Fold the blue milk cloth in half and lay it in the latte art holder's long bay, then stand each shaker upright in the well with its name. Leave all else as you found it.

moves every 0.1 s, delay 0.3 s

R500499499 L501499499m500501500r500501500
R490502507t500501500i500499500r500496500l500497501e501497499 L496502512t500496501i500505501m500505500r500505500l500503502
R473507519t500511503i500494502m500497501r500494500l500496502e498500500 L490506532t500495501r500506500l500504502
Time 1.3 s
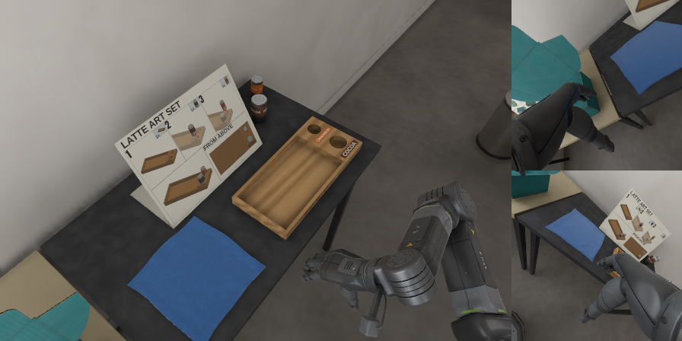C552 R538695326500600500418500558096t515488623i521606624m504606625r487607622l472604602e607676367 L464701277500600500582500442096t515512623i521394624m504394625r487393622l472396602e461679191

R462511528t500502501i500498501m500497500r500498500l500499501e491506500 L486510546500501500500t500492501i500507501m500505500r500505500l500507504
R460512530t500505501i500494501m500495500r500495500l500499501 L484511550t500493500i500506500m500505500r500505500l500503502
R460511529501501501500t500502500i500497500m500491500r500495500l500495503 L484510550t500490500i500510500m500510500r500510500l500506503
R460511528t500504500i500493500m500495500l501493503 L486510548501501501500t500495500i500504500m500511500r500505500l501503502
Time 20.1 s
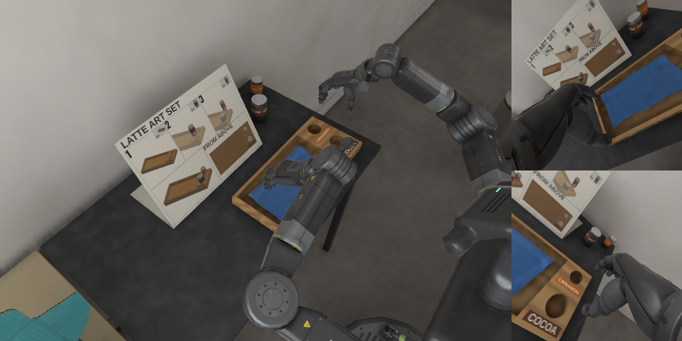C552 R561698476500600500416500554078t515501624i521593625m504593625r487594621l472595607e649681438 L522700396500600500579500438080t515501624i521406626m504406625r487405622l472404607e505666310

B508496506
B520491513
B533486521
B542482528
B548479533
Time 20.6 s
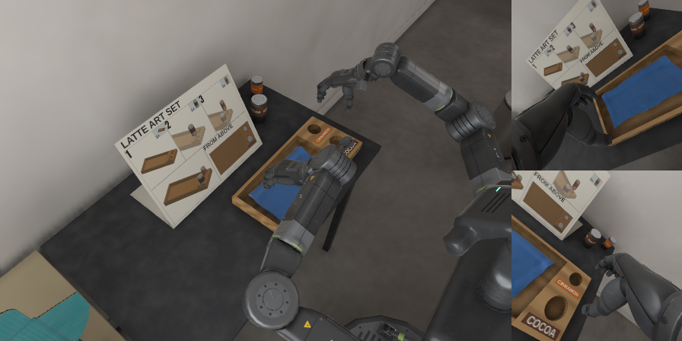C552 R557696477499600501415499552078t515501624i521593625m504593625r487594621l472595607e644681443 L519699397499600501580501440080t515501624i521406626m504406625r487405622l472404607e503666312

B551477535
B550478534
B546480531
B540483526
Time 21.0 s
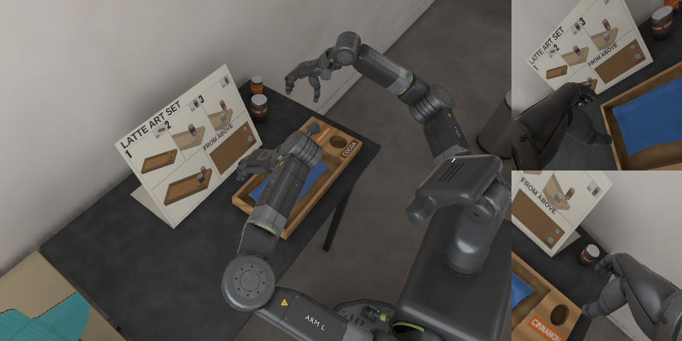C552 R528698491500600500410500544078t515501624i521593625m504593625r487594621l472595607e619681464 L498700407500600500585500448080t515501624i521406626m504406625r487405622l472404607e491666320

B530487520
B518492513
hold
hold
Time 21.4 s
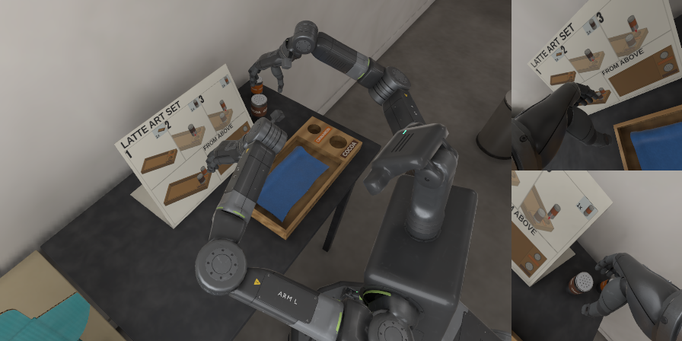C552 R503698500500600500407500536078t515501624i521593625m504593625r487594621l472595607e597681480 L480700414500600500589500455080t515501624i521406626m504406625r487405622l472404607e481666326

hold
hold
hold
hold
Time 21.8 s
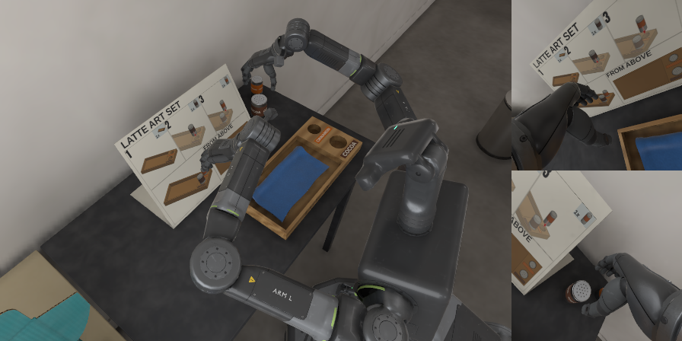C552 R502696499499600500406499535078t515501624i521593625m504593625r487594621l472595607e595681481 L479699413499600501590501456080t515501624i521406626m504406625r487405622l472404607e480666326

hold
hold
hold
hold
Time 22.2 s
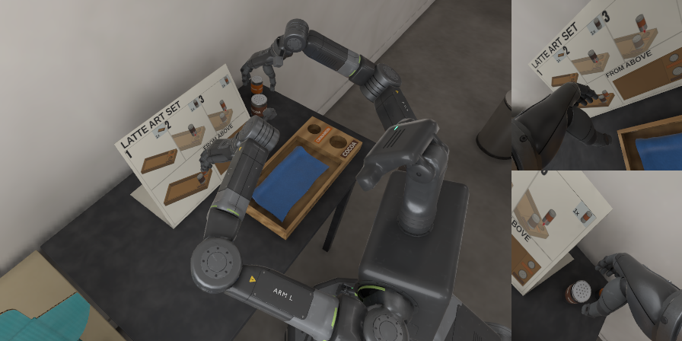C552 R501698500500600500406500535078t515501624i521593625m504593625r487594621l472595607e595681481 L479700414500600500590500456080t515501624i521406626m504406625r487405622l472404607e480666326

R500515499i500499500r500499500
R500532498t500501500i500498500m500499500r500498500l500499500
R501538499t500505500
R500534499t500502500i500498500m500498500r500498500l500499501
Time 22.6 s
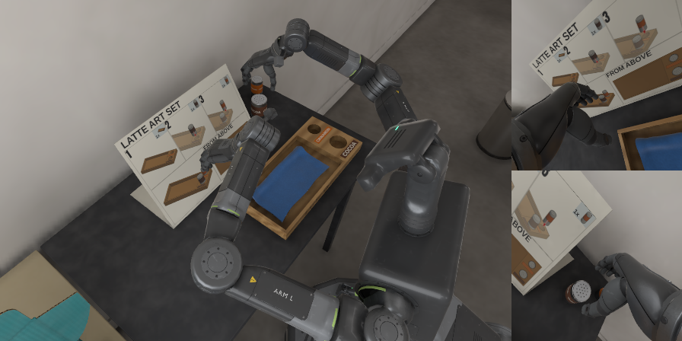C552 R501700500500600500406500535078t515501624i521593625m504593625r487594621l472595607e595682481 L479700413500600500590500456080t515501624i521406626m504406625r487405622l472404607e480666326

R500531498t500504500i500496500m500495500r500496500l500496502
R500525498t500504500i500497500m500498500r500496500
R501513499t500501500m500498500r500498500l500499500
R501504499t500503500i500498500m500499500r500499500l500499500
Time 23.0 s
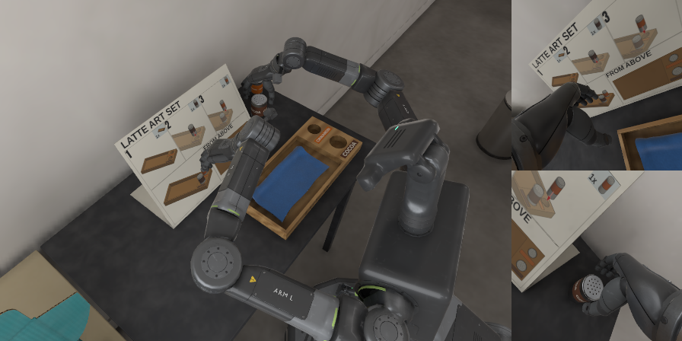C552 R501716500500600500406500535072t515504624i521590625m504591625r487591621l472593608e599688481 L479700413500600500590500456080t515501624i521406626m504406625r487405622l472404607e480666326

Rt501509500i500494500m500496500
Rt500502500i500499500m500499500r500497500l500497501
Rt500507500i500496500m500497500r500493500l500494500
Rt500502500i500496500m500496500r500495500l500494500
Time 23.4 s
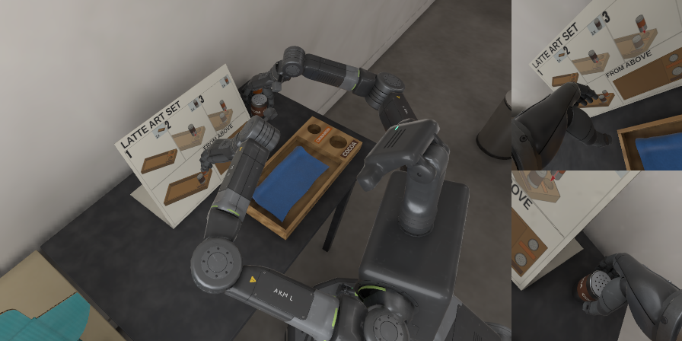C552 R501720500500600500406500535064t515508625i521586625m504588625r487588621l472590609e600689481 L479700413500600500590500456080t515501624i521406626m504406625r487405622l472404607e480666326

Rt500503500m500495500r500495500l500496500
Rt500498500i500495500m500495500r500495500l500495500
Ri500495500m500495500r500495500l500495500
Ri500495500m500495500r500495500l500495500
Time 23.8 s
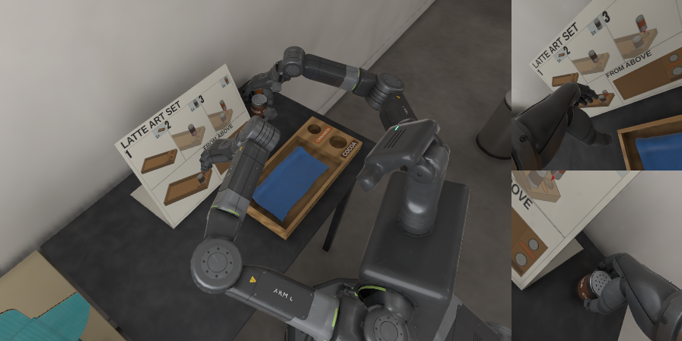C552 R501720500500600500406500535055t515512625i521581625m504583625r487582621l472583609e600689481 L479700413500600500590500456080t515501624i521406626m504406625r487405622l472404607e480666326

Ri500501500m500495500r500495500l500495500
Rm500495500r500495500l500495500
Rt500502500i500498500m500499500r500496500l500497500
Rt500509499i500494499m500498499
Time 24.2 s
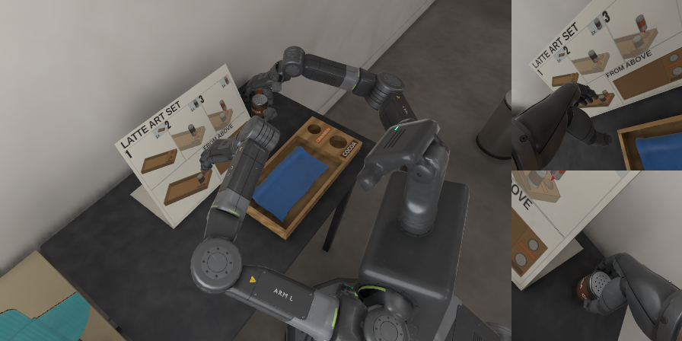C552 R501720500500600500406500535053t515510625i521578626m504578626r487576622l472577609e600689481 L479700413500600500590500456080t515501624i521406626m504406625r487405622l472404607e480666326

Rt501516499i500490499m500497499
Rt501518498i499490499m501495499
Rm501494499
Rt501518497i499488498m501492498r500498500l500498500
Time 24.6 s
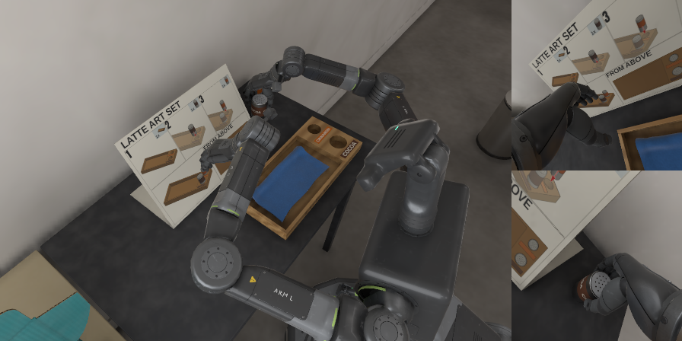C552 R501720500500600500406500535051t515512624i521577625m504578625r488572621l472574609e600689481 L479700413500600500590500456080t515501624i521406626m504406625r487405622l472404607e480666326

Rm500491498
Rt501517498
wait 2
R500498498
hold
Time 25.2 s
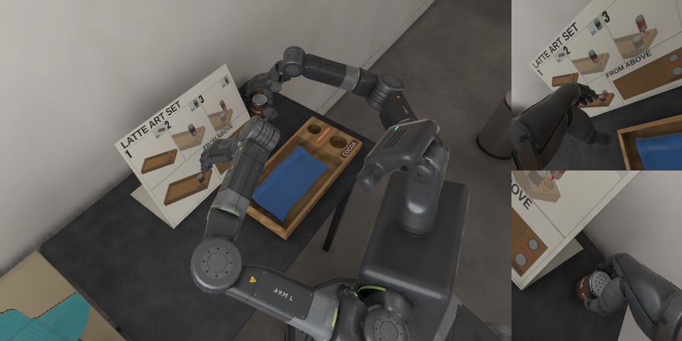C552 R501720500500600500406500535049t515513624i521577625m503577625r488570621l472572609e600689481 L479700413500600500590500456080t515501624i521406626m504406625r487405622l472404607e480666326

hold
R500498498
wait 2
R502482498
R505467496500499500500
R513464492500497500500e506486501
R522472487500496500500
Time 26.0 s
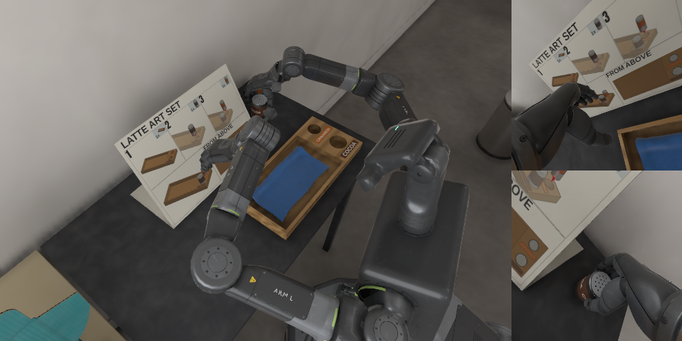C552 R501719499500600500406500535049t515512624i521577625m503577625r488570621l472572609e600689481 L479700413500600500590500456080t515501624i521406626m504406625r487405622l472404607e480666326

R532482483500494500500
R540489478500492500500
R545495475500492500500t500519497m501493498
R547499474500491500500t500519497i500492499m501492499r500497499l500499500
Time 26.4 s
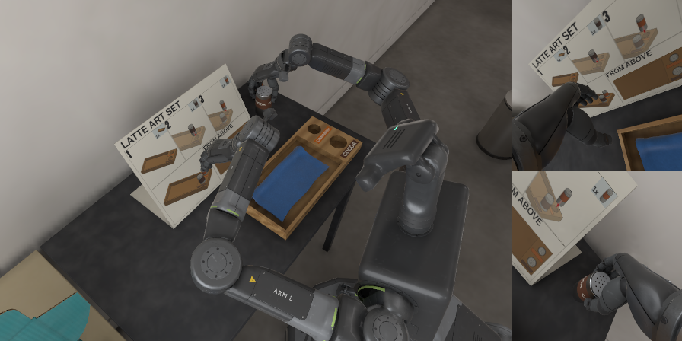C552 R508707496500600500405500531049t515512624i521577625m503577625r488570621l472572609e607685482 L479700413500600500590500456080t515501624i521406626m504406625r487405622l472404607e480666326

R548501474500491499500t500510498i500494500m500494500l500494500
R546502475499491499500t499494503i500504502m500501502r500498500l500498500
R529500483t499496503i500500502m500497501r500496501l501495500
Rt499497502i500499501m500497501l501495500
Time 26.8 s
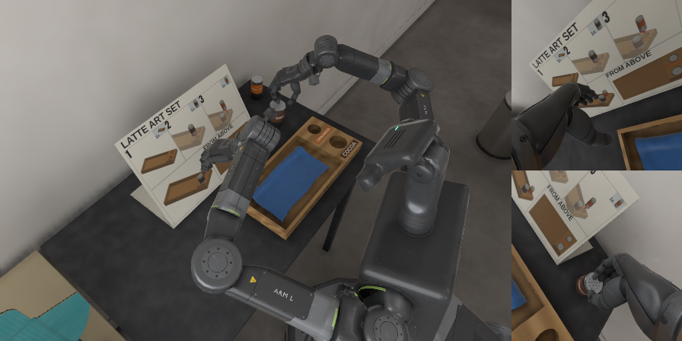C552 R527705485499600501402499519021t516531622i521565624m504569624r487570621l472572609e627684479 L479700413500600500590500456080t515501624i521406626m504406625r487405622l472404607e480666326

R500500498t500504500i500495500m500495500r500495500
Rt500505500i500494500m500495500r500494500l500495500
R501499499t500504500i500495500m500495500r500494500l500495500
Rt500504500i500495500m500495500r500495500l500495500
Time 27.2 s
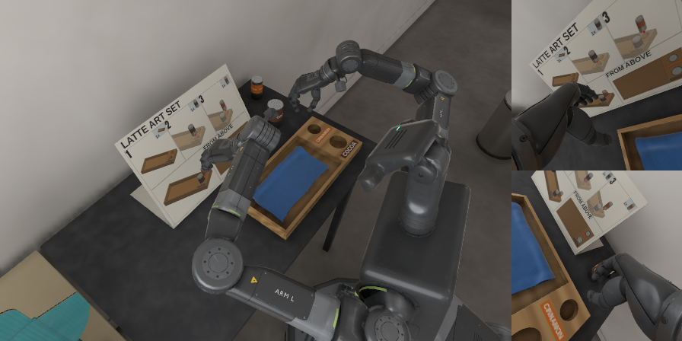C552 R537705480500600500401500512021t515529624i521564625m504565625r487566622l473565609e635683476 L479700413500600500590500456080t515501624i521406626m504406625r487405622l472404607e480666326

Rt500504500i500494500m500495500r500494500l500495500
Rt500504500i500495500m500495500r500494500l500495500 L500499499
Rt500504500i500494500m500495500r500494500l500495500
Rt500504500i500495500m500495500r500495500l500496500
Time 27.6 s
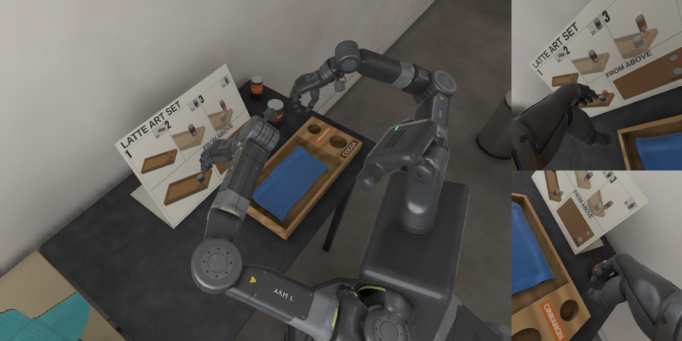C552 R537706480500600500401500512010t515534624i521558626m504559625r487559622l473559609e635683476 L479700413500600500590500456080t515501624i521406626m504406625r487405622l472404607e480666326

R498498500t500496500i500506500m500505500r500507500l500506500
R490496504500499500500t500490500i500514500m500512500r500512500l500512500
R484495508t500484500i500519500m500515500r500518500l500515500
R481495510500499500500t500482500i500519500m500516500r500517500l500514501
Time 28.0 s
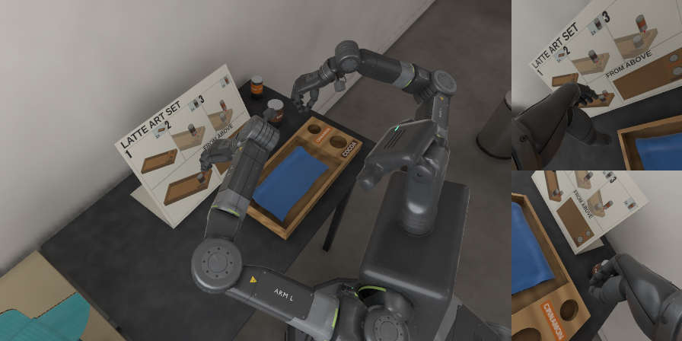C552 R537706480500600500401500512000t515538624i521552626m504553626r487552622l472554609e634683476 L479700413500600500590500456080t515501624i521406626m504406625r487405622l472404607e480666327

R480495511501498500500t500482500i500518500m500518500r500517500l499517500
R481495511t500482500i500518500m500520500r500519500l499521499
R481496510501499501500t500482500i500518500m500519500r500519500l500520497
R480498510500498501500l501513497
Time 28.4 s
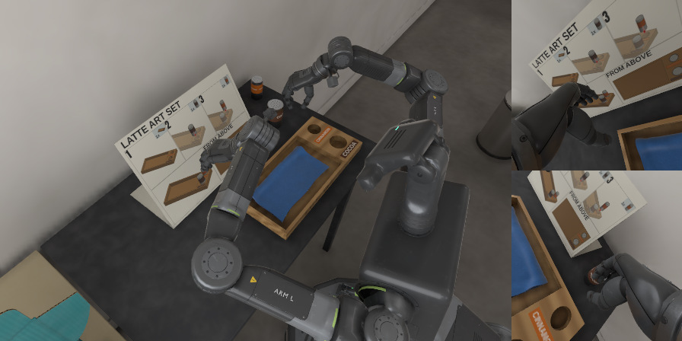C552 R530704484500600499401500511036t515521625i521573626m504571626r487572622l472571610e625684479 L478700414500600500590500456080t515501624i521406626m504406625r487405622l472404607e480666327

R480499511500498500500i500506499
R481500511
R483500509501499500500
R491499504
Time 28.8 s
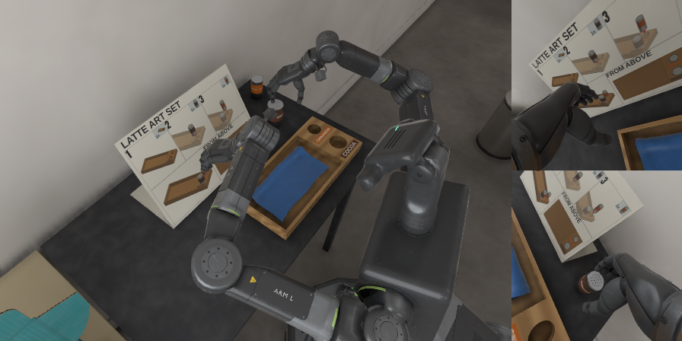C552 R521704489500600499400500508076t515502625i521593626m504592626r487593622l472594607e615685481 L479700413500600500590500456080t515501624i521406626m504406625r487405622l472404607e480666327

hold
R501498499
hold
R500504499i500499500r500498500l500499501
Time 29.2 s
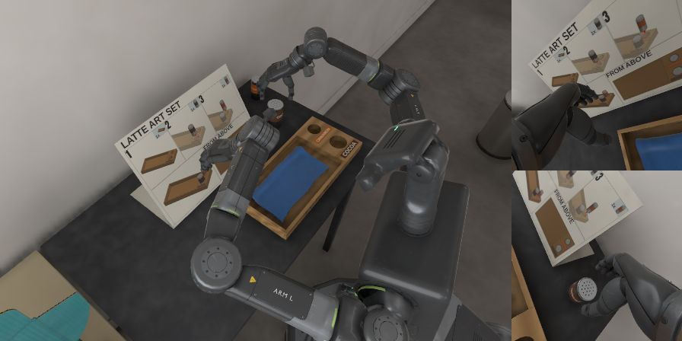C552 R515704493500600500400500506078t515500625i521593625m504593626r487594622l472594607e610686482 L478700414500600500590500456080t515501624i521406626m504406625r487405622l472404607e480666327

R499519499t500506501i500496501m500499500
R500533499t500503500i500496500m500497500l500495502
R500535499t500503500i500495500m500495500r500496500
R500526499t500501500m500495500
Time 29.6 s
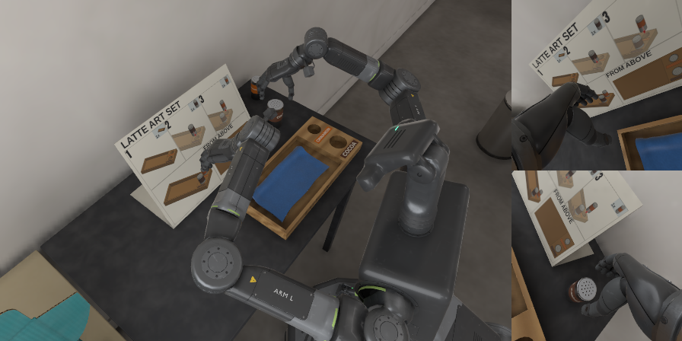C552 R515706493500600500400500507078t515500625i521593625m504593626r487593622l472594607e611687481 L479700413500600500590500456080t515501624i521406626m504406625r487405622l472404607e480666327

R500513498t500500499i500501500m500500499
Rt500506500i500497500m500499500
R501498499t500501500i500499500m500499500
Rt500503500i500498500r500495500l500496500
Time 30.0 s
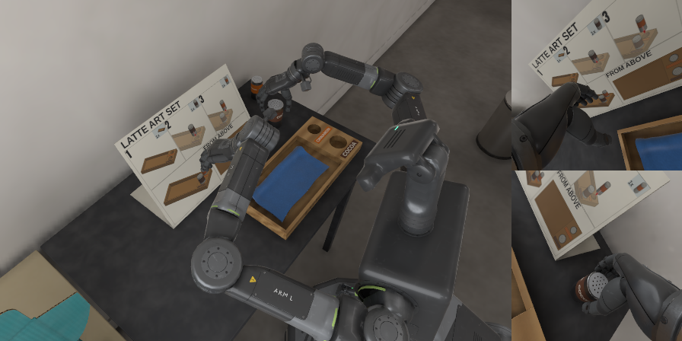C552 R515719493500600500400500507069t515504625i521587625m504588626r487589622l472590609e614689481 L479700414500600500590500456080t515501624i521406626m504406625r487405622l472404607e480666327

Rt500499500r500497500l500495500
Rt500503500i500495500m500495500r500496500l500495500
Rt500504500r500495500l500495500
Ri500495500m500495500l500495500
